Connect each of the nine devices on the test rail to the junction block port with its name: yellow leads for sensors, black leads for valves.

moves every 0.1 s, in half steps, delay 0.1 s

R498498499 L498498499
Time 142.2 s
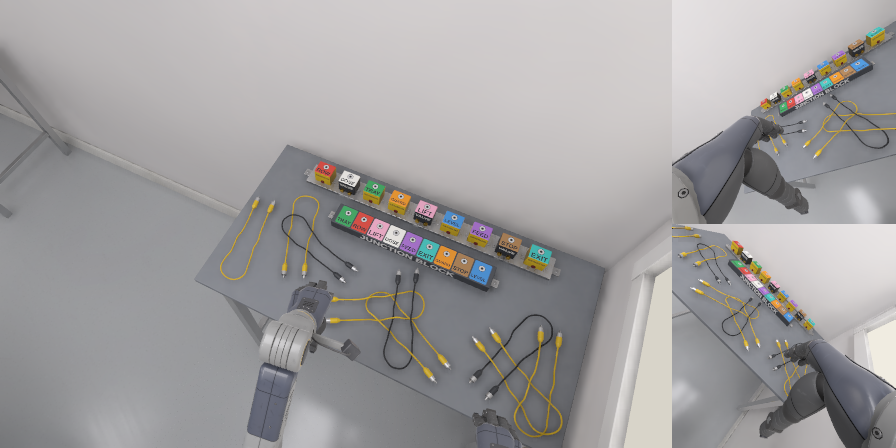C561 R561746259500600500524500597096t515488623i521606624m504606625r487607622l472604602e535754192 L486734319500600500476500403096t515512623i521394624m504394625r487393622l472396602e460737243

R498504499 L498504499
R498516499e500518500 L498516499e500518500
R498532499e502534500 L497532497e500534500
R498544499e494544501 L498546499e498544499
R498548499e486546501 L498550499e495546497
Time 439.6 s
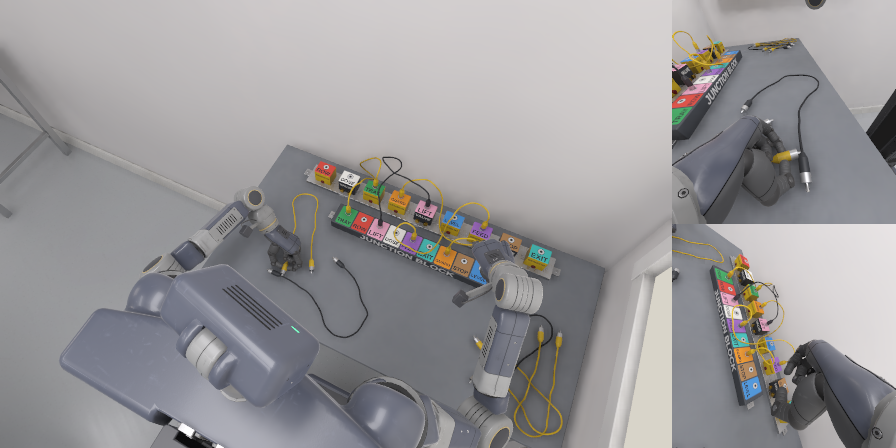C561 R580752357523596515476491597010t517529606i517565608m506543575r490540566l478539560e568758271 L454809381489587451402500521003t517466606i518442608m507455563r490457556l478458550e388759355

L498490500t503481489i504518488
L501476504i504518488
L501462506
L504450507501498498500
L506446509505494497500
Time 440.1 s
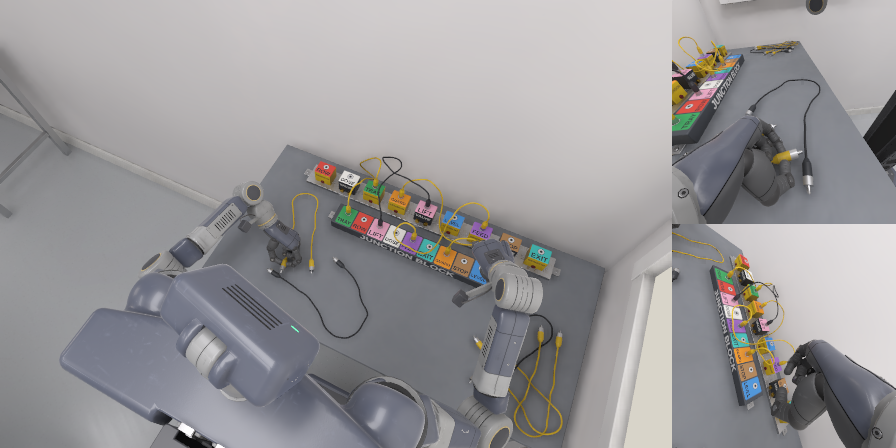C561 R580752357523596515476491597010t517529606i517565608m506543575r490540566l478539560e568758271 L455802382490587452402500520002t517466606i518443608m507455563r490457556l478458550e387758356

L511448510514490497500e484490500
L515450511521486495500e479494491
L519450510525482494500e482500484
L521452509527480493500e485502483
L523454509528480495500
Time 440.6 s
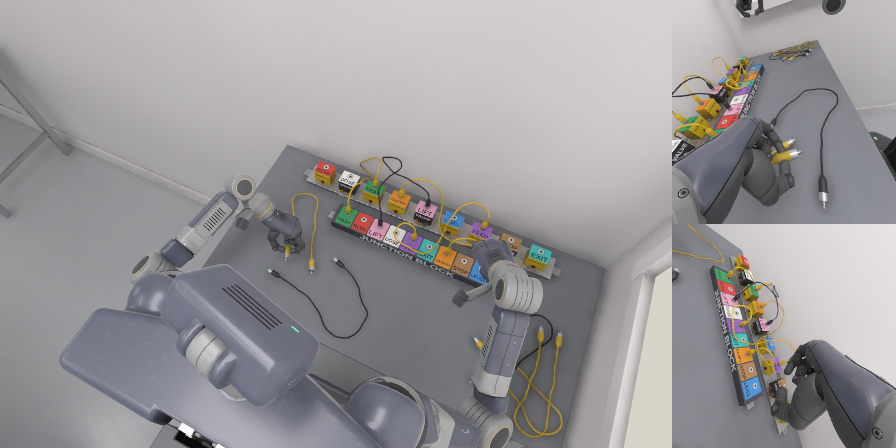C561 R580752357523596515476491597010t517529606i517565608m506543575r490540566l478539560e568758271 L460787387501596472400503504002t517466606i518443608m507455563r490457556l478458550e382757353

L523454511528480497500
L523454511528480497500
L523454511528480497500
L528462514529480499500
L533472516529480501500
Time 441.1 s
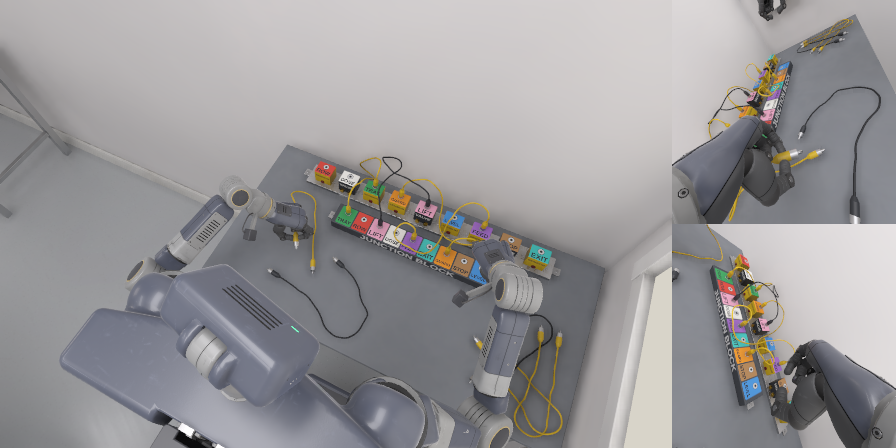C561 R580752357523596515476491597010t517529606i517565608m506543575r490540566l478539560e568758271 L467776391506600497401505488002t517466606i518443608m507455563r490457556l478458550e381757351

L538482519530480503500
L543488522530480503500
L545492524530480503500
L545492524528478503500t502480488i504519488e530498528
L545492522528478505500t503478486i505520486
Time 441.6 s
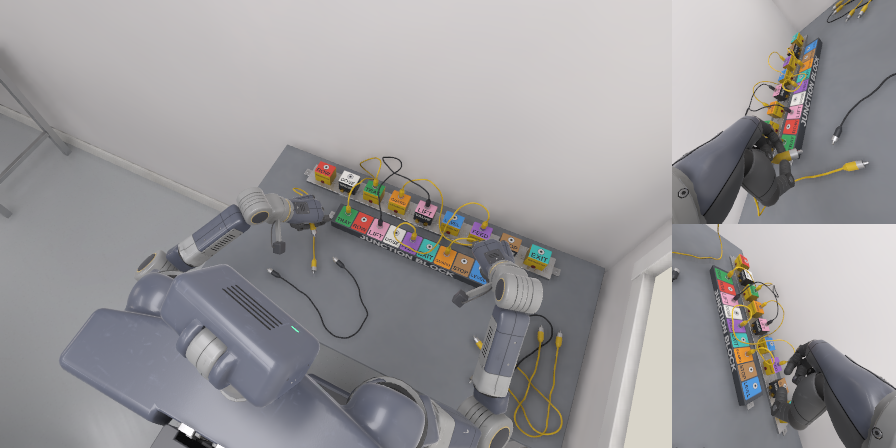C561 R580752357523596515476491597010t517529606i517565608m506543575r490540566l478539560e568758271 L479773399501597524405508470002t517466606i519443608m507455563r490457556l478458550e387757357

L545492524531478507500
L545492524529478507500
L546492526529478509500
L546490526529478509500t503480488i504519488
L546492526527478510500
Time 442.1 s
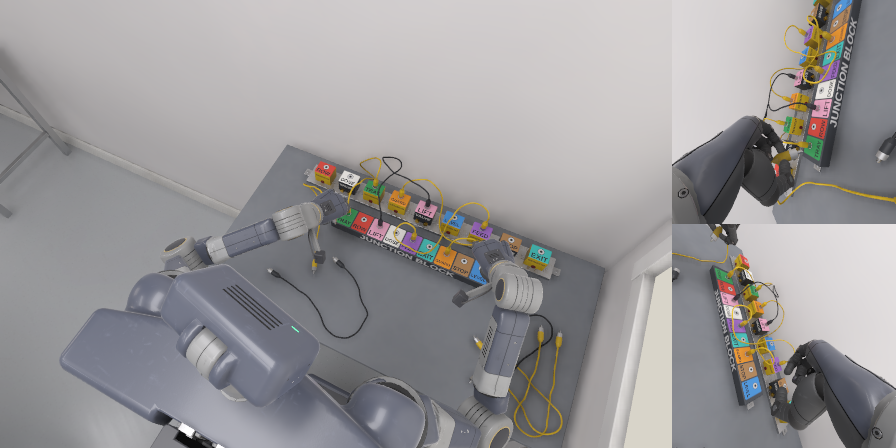C561 R581752357523596515476491597010t517529606i517565608m506543575r490540566l478539560e568758271 L492770407486587548412511453002t517466606i518443608m507455563r490457556l478458550e403756366

L546492526528478512500t503478486i505520486
L546492526528478514500
L546492528526478514500e583470529
L544494528524476515500e586468522
L539504523524476515500e585476510
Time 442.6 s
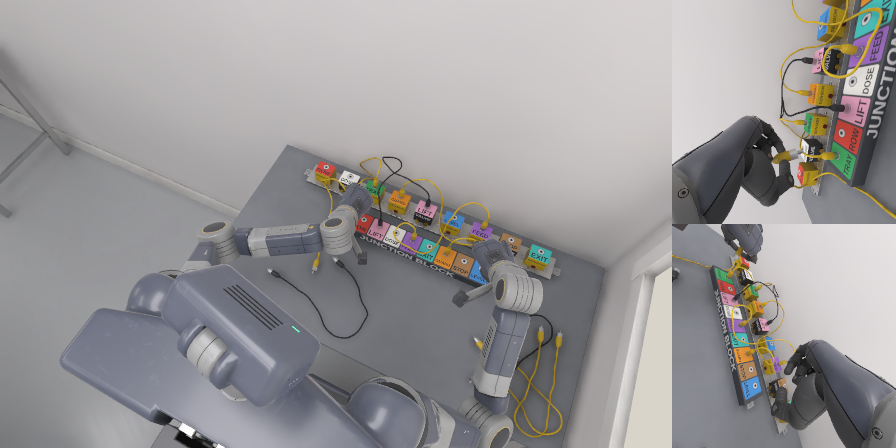C561 R581752357523596515476491597010t517529606i517565608m506543575r490540566l478539560e568758271 L504768415463570562423514438002t517465606i518442608m507455563r490457556l478458550e426749374

L533518516525478516500
L523536511525478516500
L516548506523478517500
L509552504518480516500
L505546505516482515500
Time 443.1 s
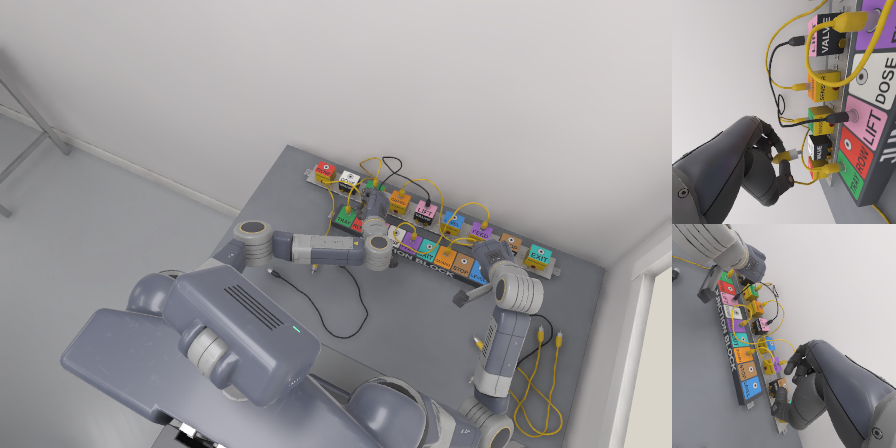C561 R581752356523596515476491597010t517529606i517565608m506543575r490540566l478539560e568758271 L510778419440548564435517426002t517465606i518443608m507455563r490457556l478458550e446748369

L503528503511488510500
L500512500505496503500
L496504499
L496502499500500500500
hold
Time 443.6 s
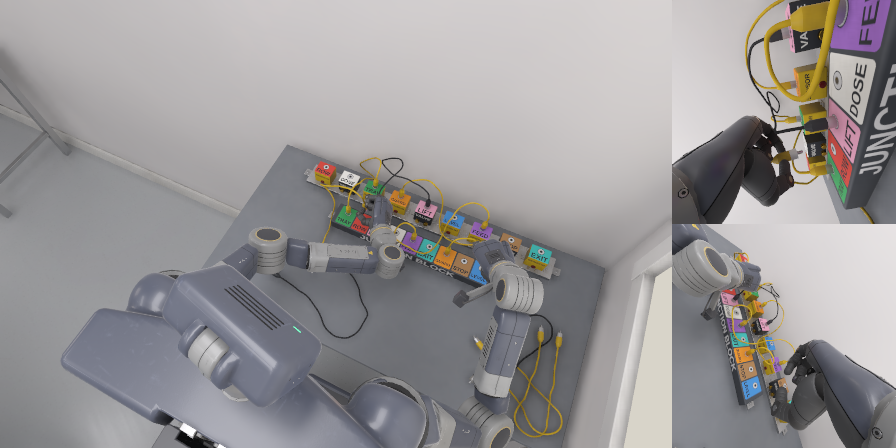C561 R581752356523596515476491597010t517529606i517565608m506543575r490540566l478539560e568758271 L511782419434542563439519423002t517465606i518442608m507455563r490457556l478458550e451748366

R498498499
hold
hold
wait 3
L496498499
hold
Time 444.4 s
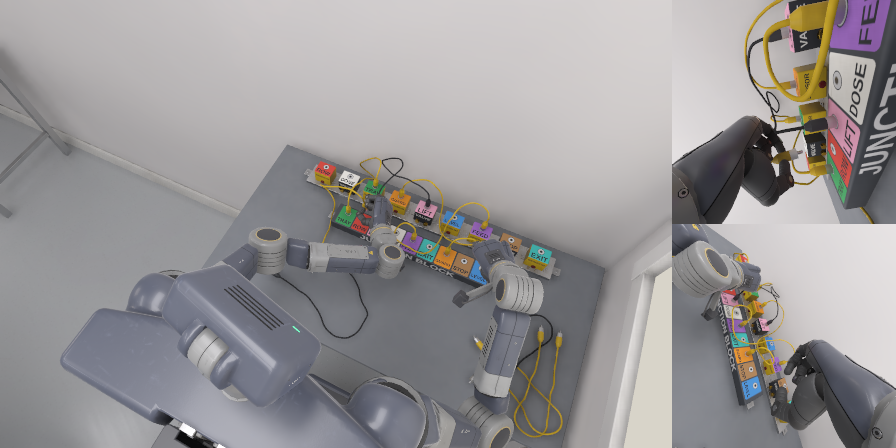C561 R581752356523596515476491597010t517529606i517565608m506543575r490540566l478539560e568758271 L511782419434542563439519423002t517465606i518442608m507455563r490457556l478458550e451748366

hold
hold
L496510499495500503500
L496524499489500505500
L496538499485500506500
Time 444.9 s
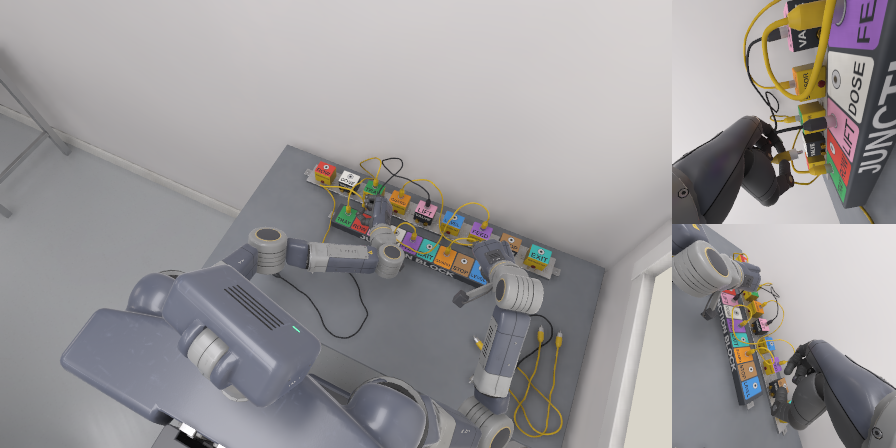C561 R581752356523596515476491597010t517529606i517565608m506543575r490540566l478539560e568758271 L510784419433543561438514423002t517465606i518442608m507455563r490457556l478458550e451749366

L495544497484500508500
L495538497489500505500
L496526499
L498516499
L498510499
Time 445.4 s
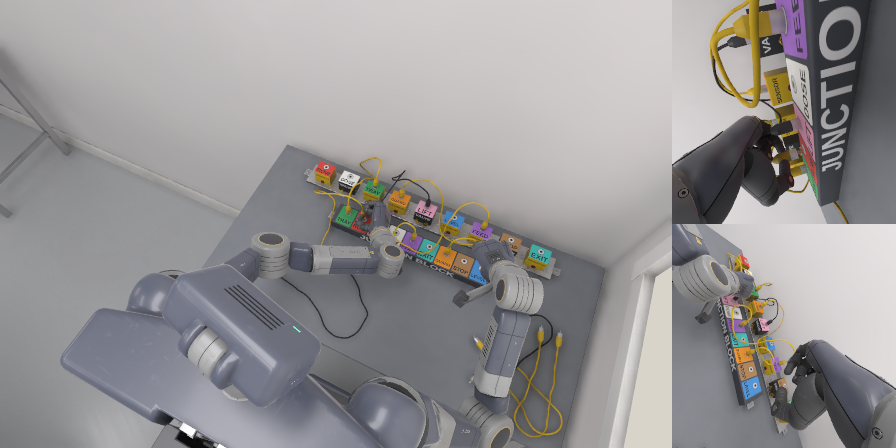C561 R581752356523596515476491597010t517529606i517565608m506543575r490540566l478539560e568758271 L510793419431545557438506422002t516465606i518442608m507455563r490457556l478458550e453750364

L497510497
hold
L496508499
hold
hold
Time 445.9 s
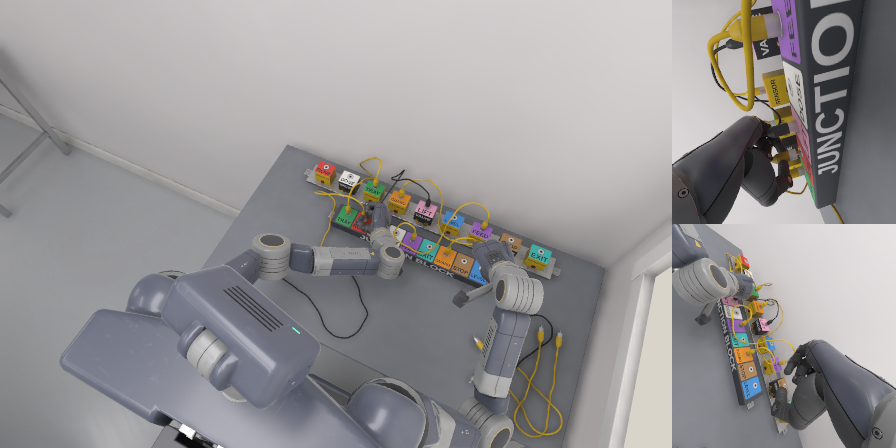C561 R581752356523596515476491597010t517529606i517565608m506543575r490540566l478539560e568758271 L510794419432545557438506422002t515465606i518442608m507455563r490457556l478458550e453750363

hold
L493512498t505477485i505523484
L493516496t506476484i506524483
L490524494
L490528494499500502500t506476484
L490530494
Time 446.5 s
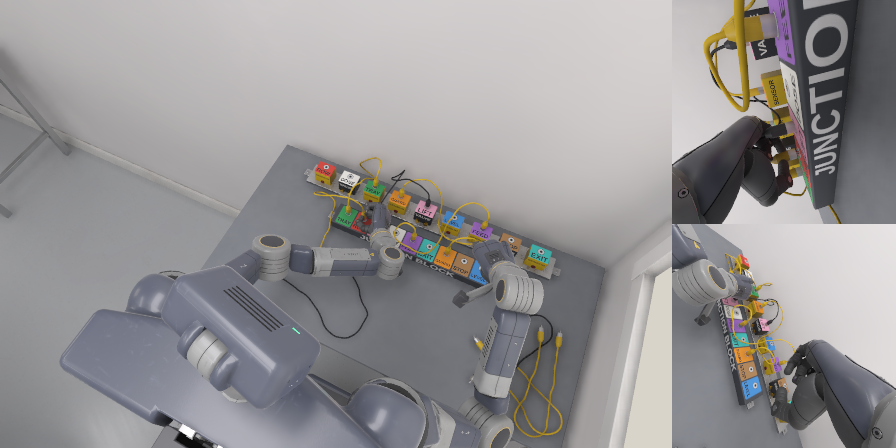C561 R581752356523596515476491597010t517529606i517565608m506543575r490540566l478539560e568758271 L510795419432545558438507422001t515465605i518442608m507455563r490457556l478458550e453751363

L490530494
L490526494
hold
L488526495
hold
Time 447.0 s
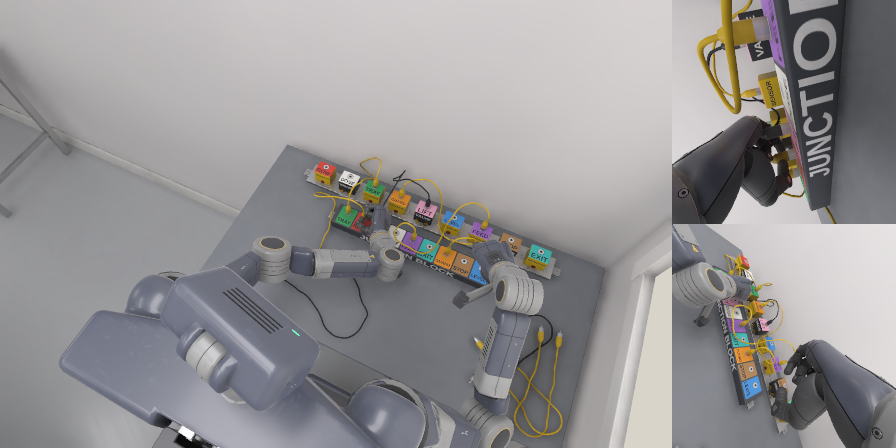C561 R581752356523596515476491597010t517529606i517565608m506543575r490540566l478539560e568758271 L510796419432545558438508422001t515464605i518442608m507455563r490457556l478458550e454751362

hold
hold
L489516497e500498502
L491508496
L491502498
L491496498
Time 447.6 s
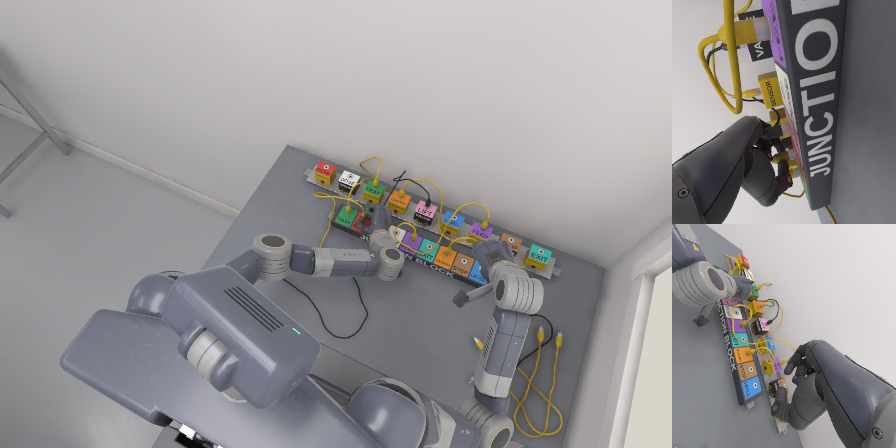C561 R581752357523596515476491597010t517529606i517565608m506543575r490540566l478539560e568758271 L510796419432545557438506422001t516465605i518442608m507455563r490457556l478458550e453750363

L491494498
hold
hold
hold
hold
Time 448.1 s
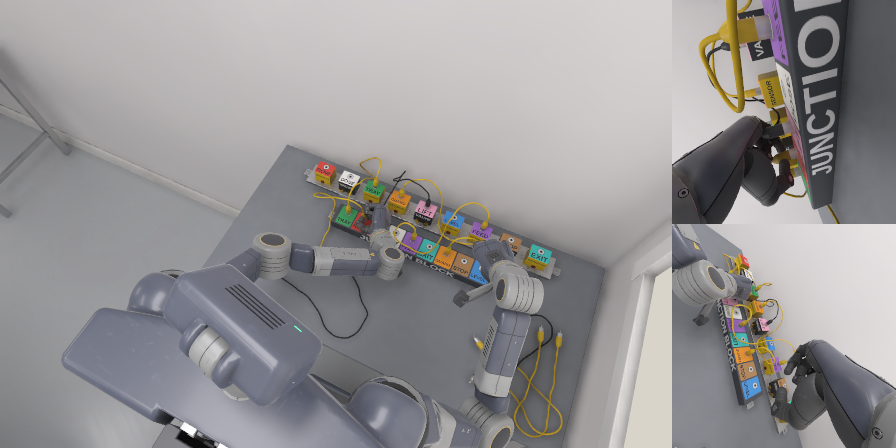C561 R581752356523596515476491597010t517529606i517565608m506543575r490540566l478539560e568758271 L510795419432545557438505422001t517465606i518442608m507455563r490457556l478458550e453750364

hold
Lt503482490i504518488m500501503r500501502l500501501
Lt501495498i501504496m500502507r500501503l501501503
Lt500505501i499494500m500501507r500502508l501502507
Lt500507501i499493500m500500506r500501505l500501505
Lt500507501i499493500m500500502
Lt500503500m500500504r500500502l500500502
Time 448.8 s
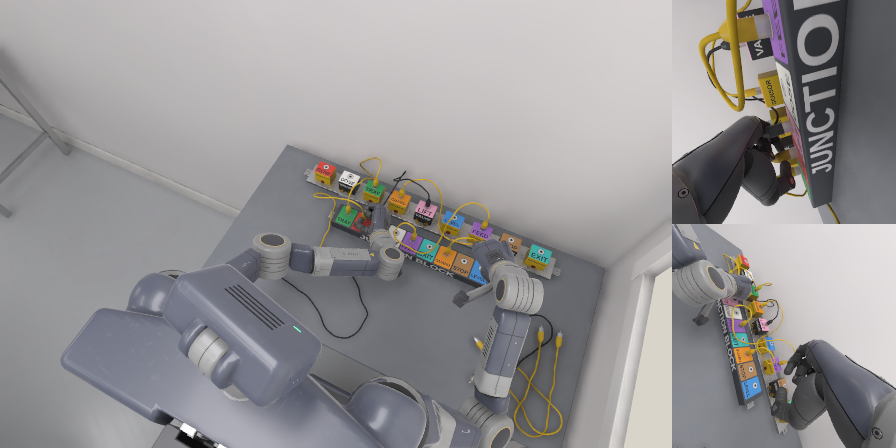C561 R581752356523596515476491597010t517529606i517565608m506543575r490540566l478539560e568758271 L510795419431545557438505422011t517471607i517435608m507456571r490459563l478460557e453750364

L498498500i500499500
Lt500499500i500501500r500500502
L498496499i500502500r500500502l500500501
L499492496m499500501
L506480492r500501501
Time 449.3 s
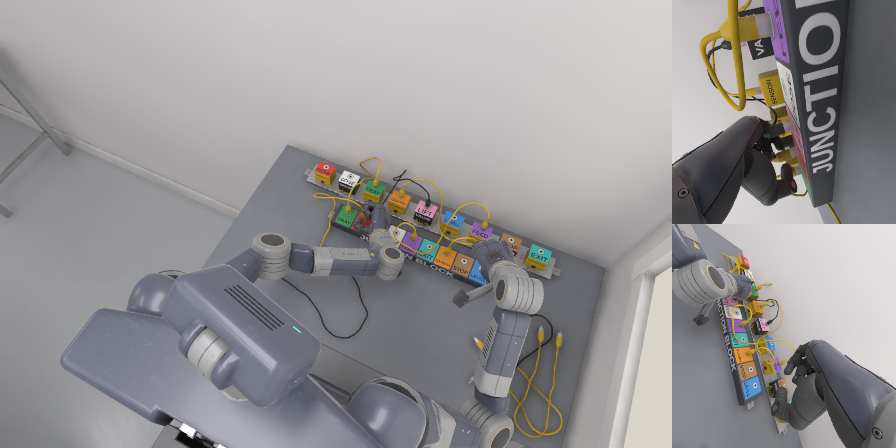C561 R581752356523596515476491597010t517529606i517565608m506543575r490540566l478539560e568758271 L510795418431545557438505422011t517471607i517434608m507457574r490459565l478460559e453750364

L515466486l501500501
L523454478
L532448469
L539440466
L542434463
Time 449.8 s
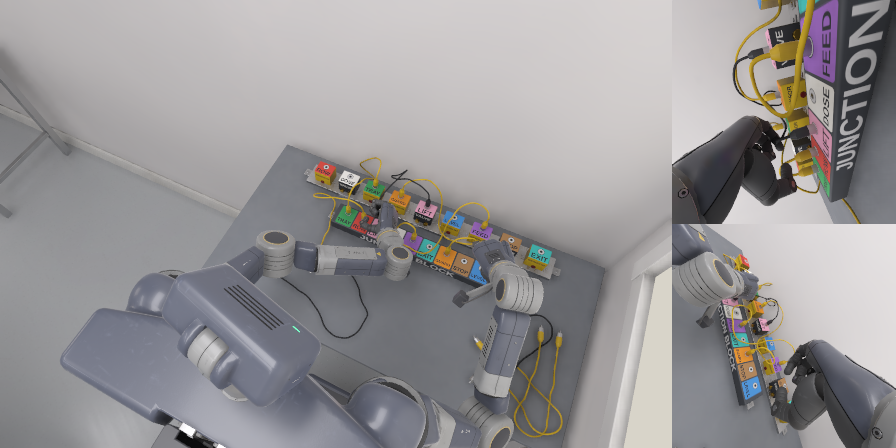C561 R581752356523596515476491597010t517529606i517565608m506543575r490540566l478539560e568758271 L518782412432545557438505422010t517471607i517435608m506457574r490460566l479461560e459745363

L536432462497502497500
L526440465495506495500
L502462475489512488500e481492521
L480482484484518484500
L465494490481522480500
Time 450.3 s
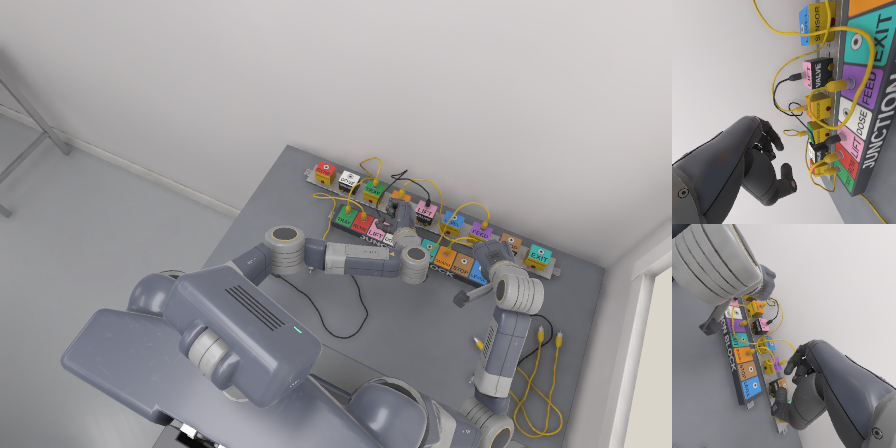C561 R581752356523596515476491597010t517529606i517565608m506543575r490540566l478539560e568758271 L523769404441555559431504427010t517471607i517435608m506457574r490460566l479461560e457742367

L461498491479522481500
L463500491477522481500
L465502490477524481500
L463502493475524484500
L463500493476522485500
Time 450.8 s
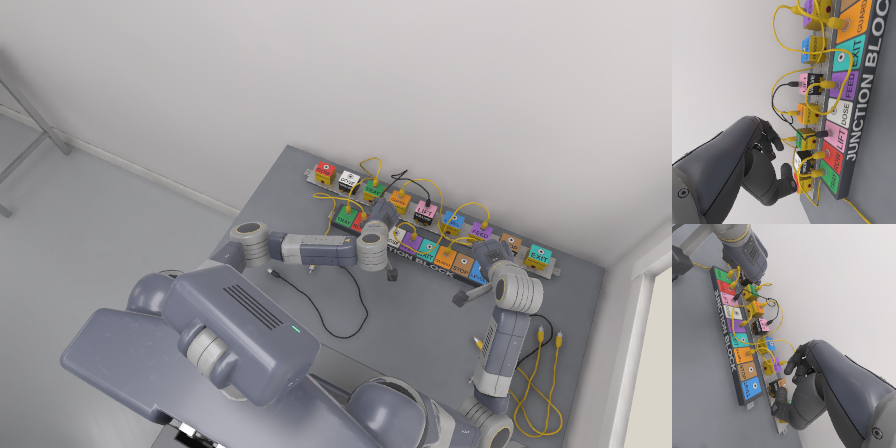C561 R581752356523596515476491597010t517529606i517565608m506543575r490540566l478539560e568758271 L515770402464575556418504442010t517471607i517435608m506457574r490460566l479461560e435751371

L463500493474522486500
L464502495474522486500e432518492
L464502495474522486500
L464502495472522488500
L464502495471522491500
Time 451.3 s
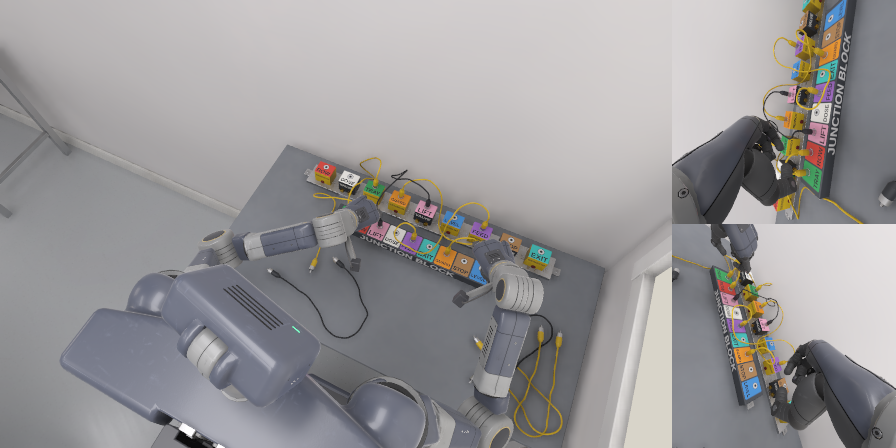C561 R581752356523596515476491597010t517529606i517565608m506543575r490540566l478539560e568758271 L505772400487591538407503462010t517471607i517435608m506457574r490460566l479461560e416757368

L466502494471522491500
L466502494471522493500
L466504494469524493500
L466504496470524495500
L468502496470522495500
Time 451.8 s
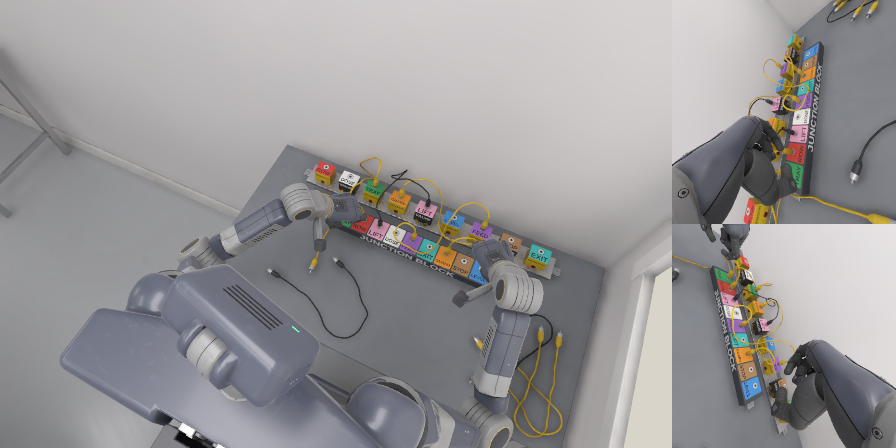C561 R581752356523596515476491597010t517529606i517565608m506543575r490540566l478539560e568758271 L497773398499599516402502481010t517471607i517435608m506457574r490460566l479461560e407758365

L467502494470522497500
L467504494469522500500
L467506494469522500500
L470512495469522500500
L470530495469522501500
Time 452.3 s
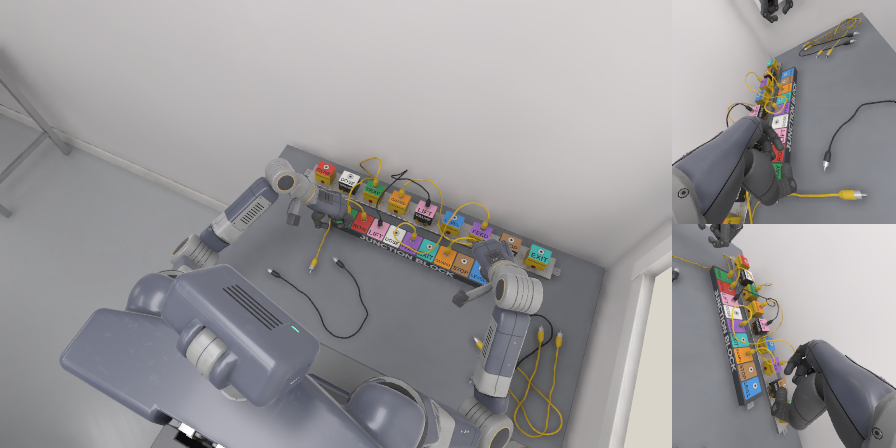C561 R580752357523596515476491597010t517529606i517565608m506543575r490540566l478539560e568758271 L489774396501599487400501502010t517471607i517435608m506457574r490460566l479461560e405756367

L469548493472522503500
L469562493470522505500
L471568493471522507500e518490514
L474566494475522508500
L476556496479518507500
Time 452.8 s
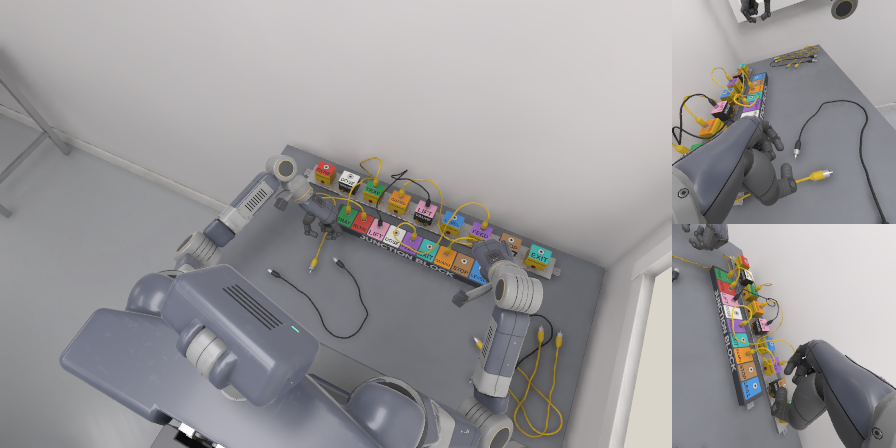C561 R580752357523596515476491597010t517529606i517565608m506543575r490540566l478539560e568758271 L480789394491591460403500523010t517471607i517435608m506457574r490460566l479461560e409755369

L483536496485512506500
L491518498492506502500
L495506497
L498502499
hold
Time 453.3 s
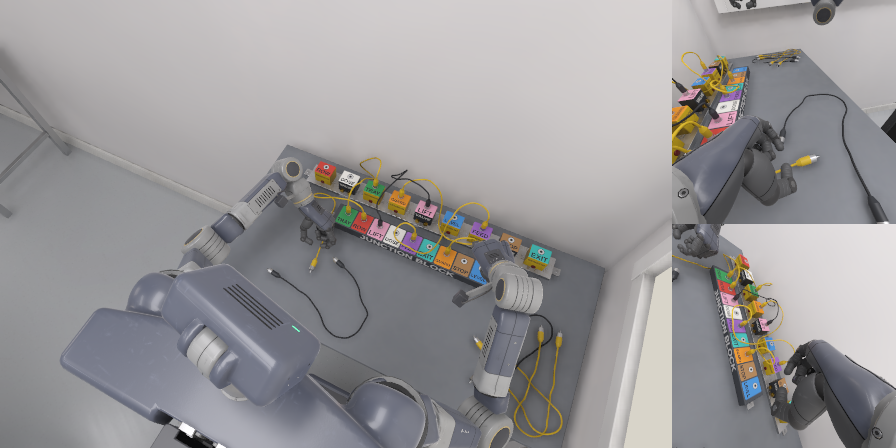C561 R580752356523596515476491597010t517529606i517565608m506543575r490540566l478539560e568758271 L477797393485587452405500531010t517471607i517435608m506457574r490460566l479461560e412754370

hold
L500498498
hold
L497500497
L495506489
L495514479500502500500
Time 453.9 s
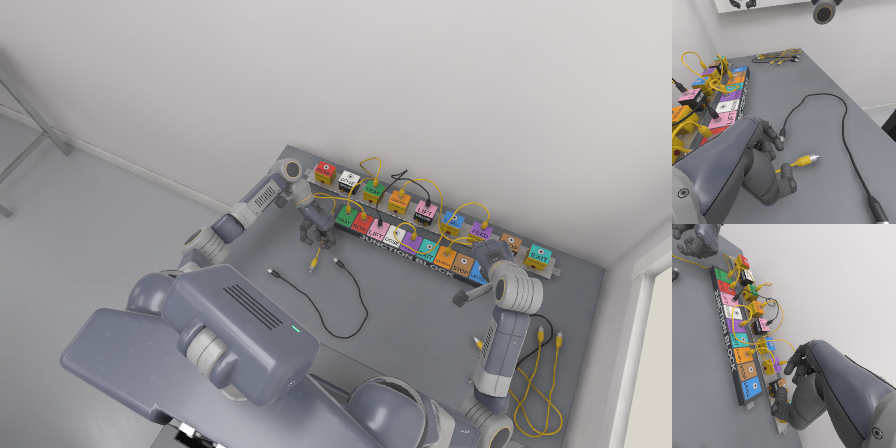C561 R580752357523596515476491597010t517529606i517565608m506543575r490540566l478539560e568758271 L477798391485587453405500531010t517471607i517435608m506457574r490460566l479461560e411755369

L491528463500504500500
L486538454500506500500
L489540464
L493538481
L497528495
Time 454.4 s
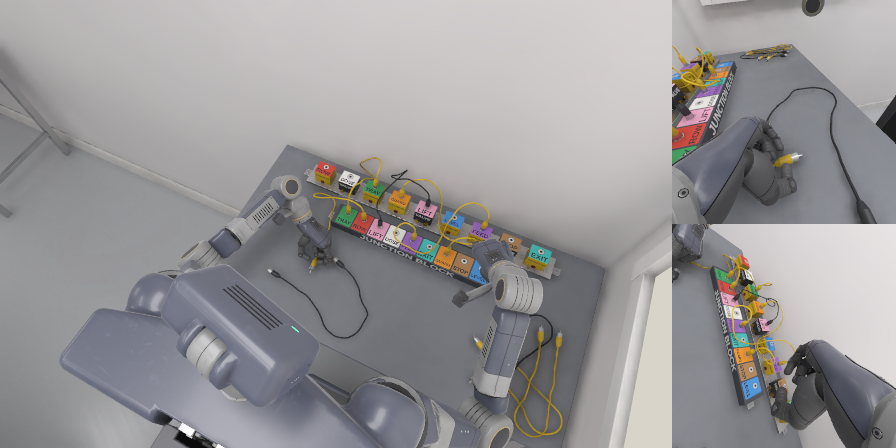C561 R580752356523596515476491597010t517529606i517565608m506543575r490540566l478539560e568758271 L475807384483587453406500534010t517471607i517435608m506457574r490460566l479461560e409761363

L500518498
hold
hold
Lm501500501
hold
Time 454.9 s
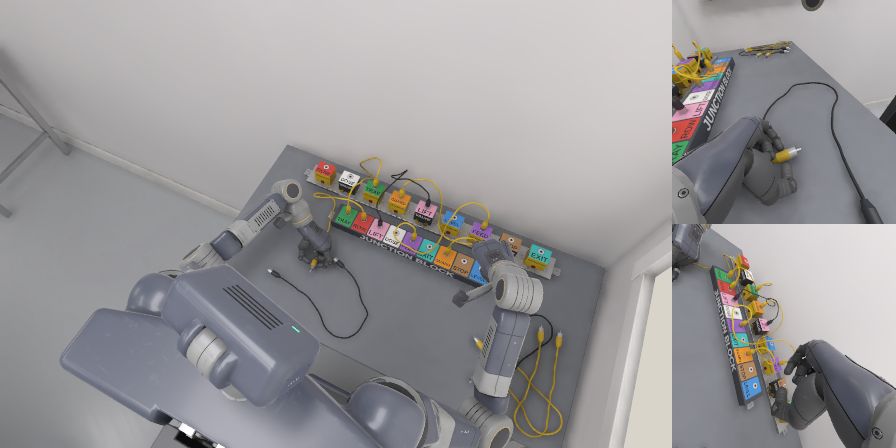C561 R580752356523596515476491597010t517529606i517565608m506543575r490540566l478539560e568758271 L475809384483587453406500534010t517471607i517435608m506457574r490460566l479461560e410761363

Lt500496500i500504500
Lt500495500i501505500m500500501
Li501505500
Li501505500
Lt500502500i500501500
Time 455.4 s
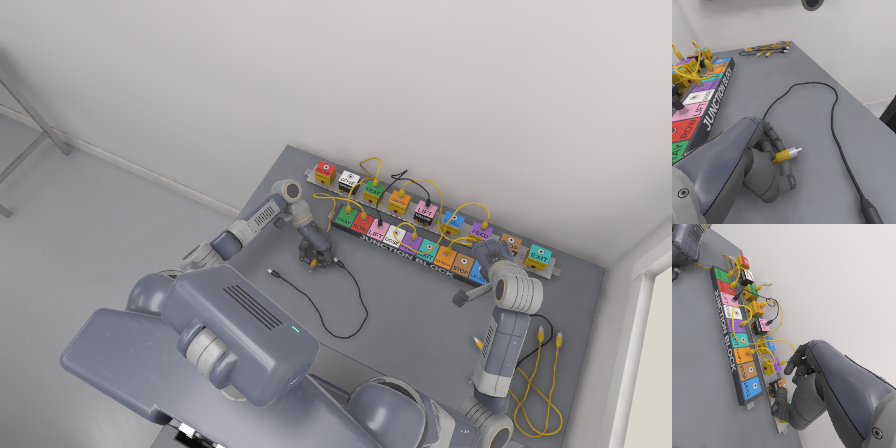C561 R580752356523596515476491597010t517529606i517565608m506543575r490540566l478539560e568758271 L475809384483587453406500534004t518467607i518440608m507457574r490460566l479461560e410761363

Lt500498498i500505497m500500499r500500499l500500499
Lt501492495i502509494m500500497r500500497l500500497
Lt501487493i502512493m500500497
Lt501488494m500500497r500500497l501500497
Lt501491497i502508497m500500497r500500497
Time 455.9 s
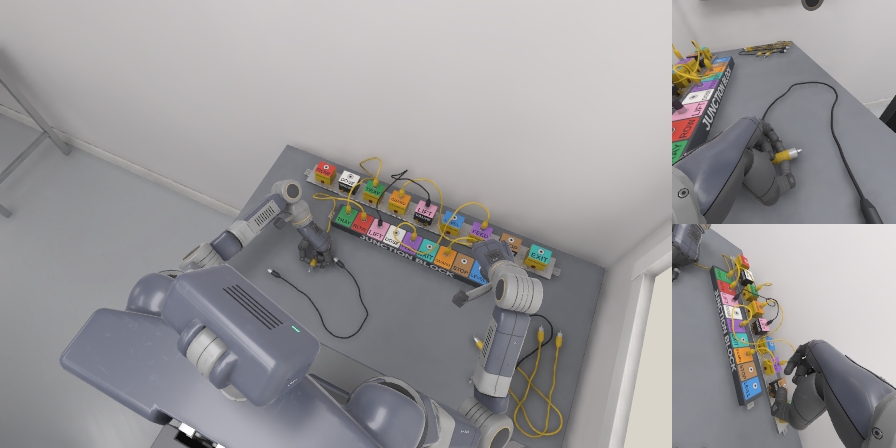C561 R580752357523596515476491597010t517529606i517565608m506543575r490540566l478539560e568758271 L475810384483587453406500534002t518466605i518442606m507457570r491460563l479460556e410761362

Lt501495499i501505499m500500497l500500498
Lm500500497r500500497l500500498
Lm500500497l500500498
Lm500500497r500500497l500499498
hold
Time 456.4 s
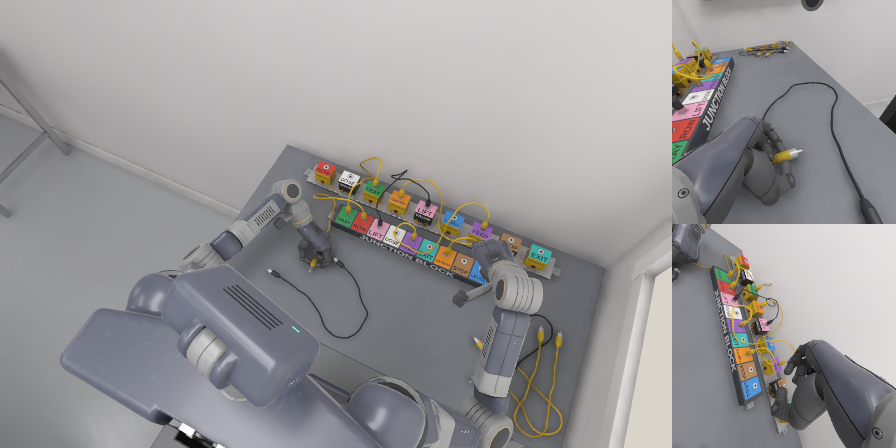C561 R580752356523596515476491597010t517529606i517565608m506543575r490540566l478539560e568758271 L475809384483587453406500534003t518466606i519441608m507456564r490460558l479459552e410761363

Li501506497m500499498r499499498l500499498
hold
hold
Lm500499499r500498499l500499499
hold
L500500498
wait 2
L500496498t501491495i502509495r500499500
L500488500t501489494i502511494
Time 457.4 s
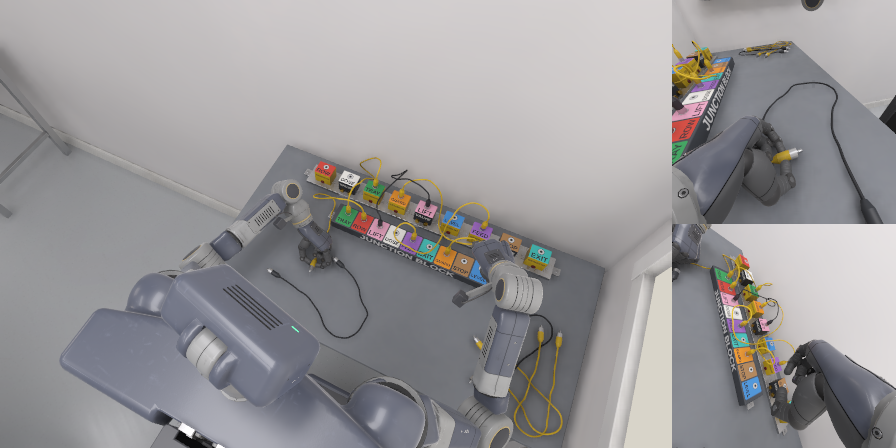C561 R580752357523596515476491597010t517529606i517565608m506543575r490540566l478539560e568758271 L475809384483587453406500534003t518466606i519442607m507455563r490458556l478458551e410761363

L501472504t501489495i501510495e497488513
L502456508502500500500t501490496e496484516
L500444510506498499500e493484514
L501436514509496496500
L501430520519494493500
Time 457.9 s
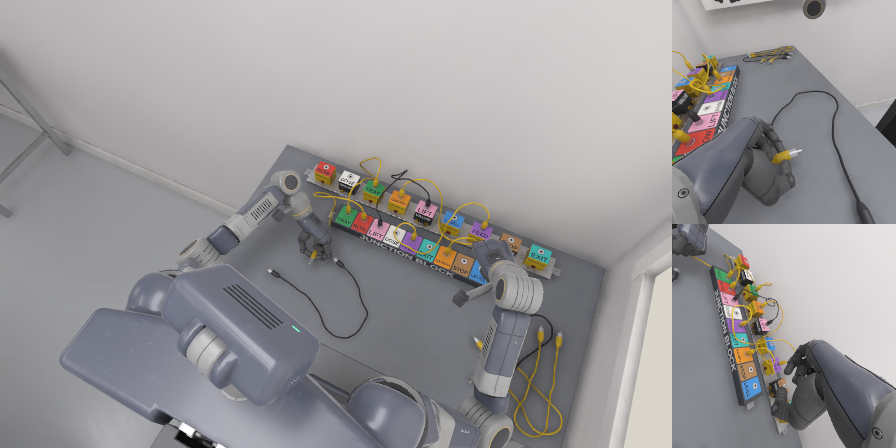C561 R580752357523596515476491597010t517529606i517565608m506543575r490540566l478539560e568758271 L476797387485589456405500533003t518466606i518442607m507455563r490457556l478458551e407758365

L499426527527492491500
L499426529531490490500
L499426529532490490500
L501426531534490489500e478484510
L502430532535490491500e480480511
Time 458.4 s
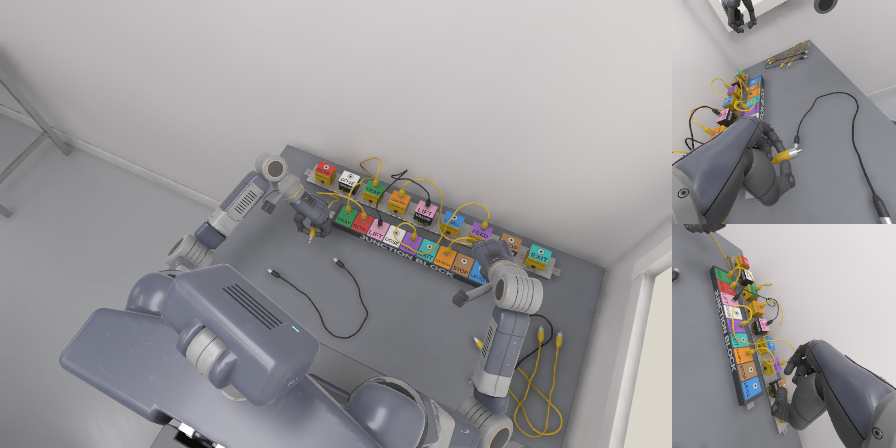C561 R580752356523596515476491597010t517529606i517565608m506543575r490540566l478539560e568758271 L477775397498599487403501523003t518466606i518442607m507455563r490457556l478458551e401755366

L502444541533490492500e488482511
L503458553533488492500
L503474563535488493500
L505484569535490493500
L506488573535490493500t501489495i502511495
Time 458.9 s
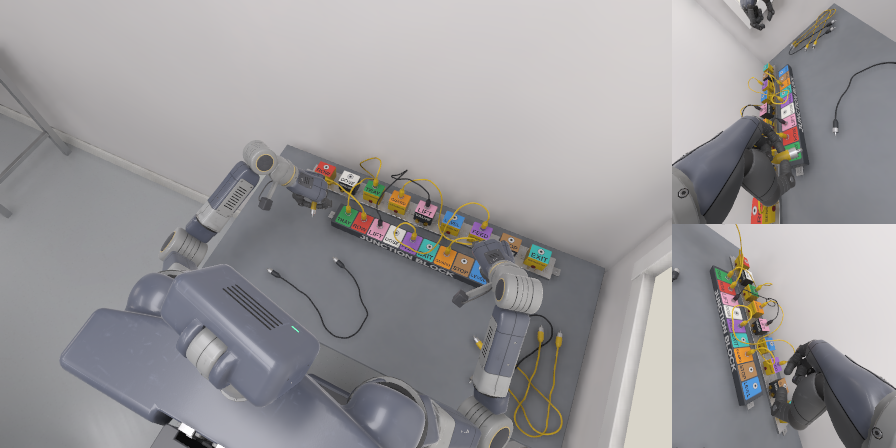C561 R580752357523596515476491597010t517529606i517565608m506543575r490540566l478539560e568758271 L479767413504599517401501514003t518466606i518442607m507455563r490457556l478458551e399752368

L506490575536488495500i502510495
L506490575536488497500t501488494i502512494
L508490572536490497500t502485492i503514492e501494506
L508490572536490497500t502483491i503515491
L506490575536488497500t503481489i504517489
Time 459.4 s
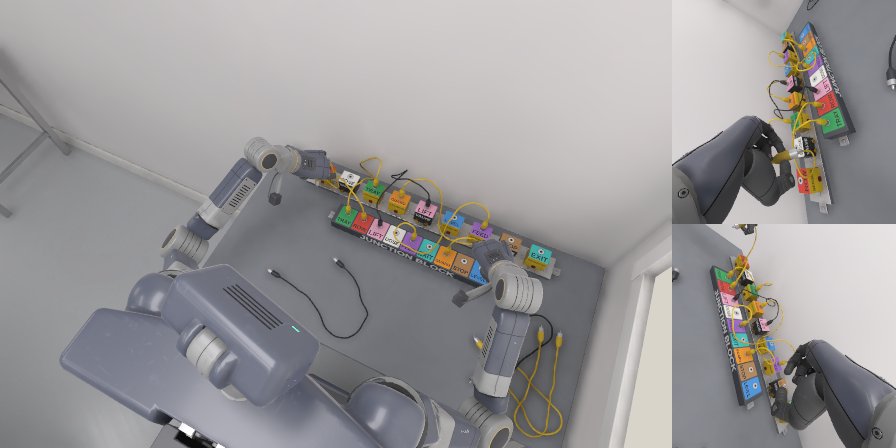C561 R580752357523596515476491597010t517529606i517565608m506543575r490540566l478539560e568758271 L481763436504587549400502504002t517466606i518442608m507455563r490457556l478458551e400751370

L508492574534488498500t503480488i504519488
L508494572535490500500t503479487i504520487
L507496570537488499500
L508504564537488499500
L506526548535488501500
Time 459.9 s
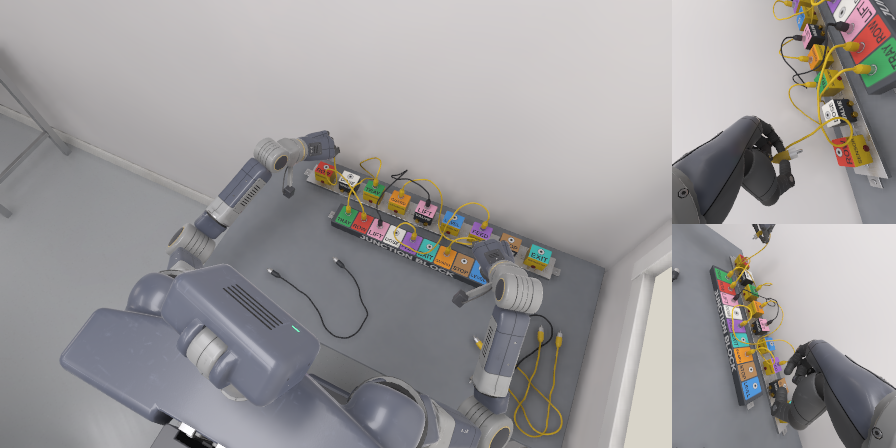C561 R580752357523596515476491597010t517529606i517565608m506543575r490540566l478539560e568758271 L483762459496563577400503492002t517465606i519443608m507455563r490457556l478458551e405752370

L503546530536488503500
L504558516533490502500
L503558505530492503500
L500542500519494501500
L501520498511496501500t503483491i504516490r499499499
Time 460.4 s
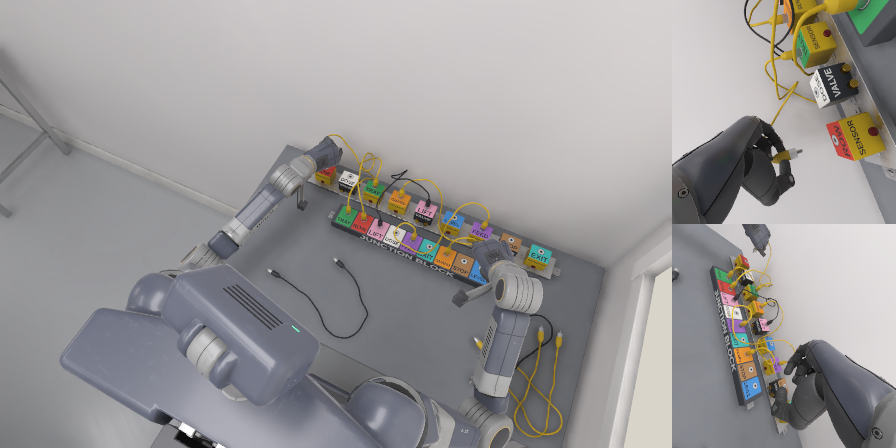C561 R580752356523596515476491597010t517529606i517565608m506543575r490540566l478539560e568758271 L484774463489543590401504486002t517465606i519442608m507455563r490457556l478458551e410763361

L498506499504498501500t502488494i502513493m500499498r499499498l500499499
Lt502491495i502509495m500500499
L498500499
Li498510494r500500501l500501501
hold
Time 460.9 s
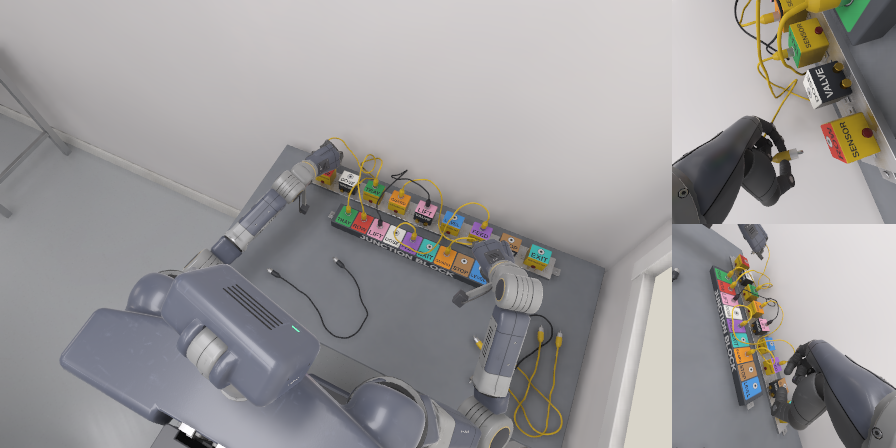C561 R580752357523596515476491597010t517529606i517565608m506543575r490540566l478539560e568758271 L484775463488541590401504485003t518466606i519442608m507455562r490456555l478457550e410764360

hold
hold
L498510499501500496500
L496524499502500491500
L496536501501500489500
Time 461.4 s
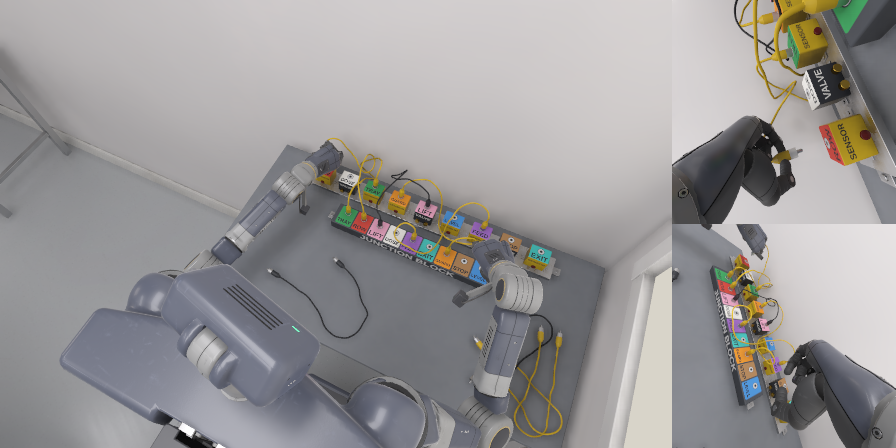C561 R580752356523596515476491597010t517529606i517565608m506543575r490540566l478539560e568758271 L484778463489541590401507485003t518466606i519442608m507455562r490457556l477458551e411765358

L496542501501500489500
L498538499502500491500
L498526499
L498516499500500500500
L498510499
